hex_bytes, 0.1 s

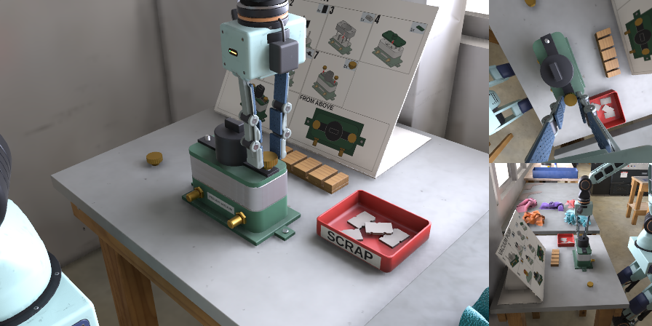R 13 374 664, 0 100 0, 80 0 60, 28. Camera 513, -2 51 86, 100 5 0

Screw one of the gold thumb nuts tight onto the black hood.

8017FB8027FF803AB0DD9
